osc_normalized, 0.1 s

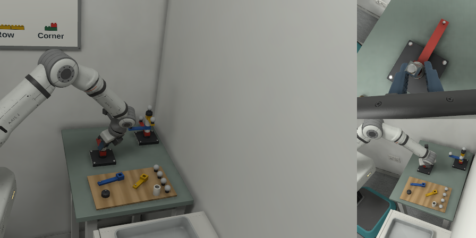R 477 397 70, -36 36 -86, 72 70 -1, 26. Camera 438 -899 968, 23 84 -49, 97 -18 14

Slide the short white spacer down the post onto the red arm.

[0.000, -0.001, -0.008, 0.000, 0.000, 0.000, 1.00]
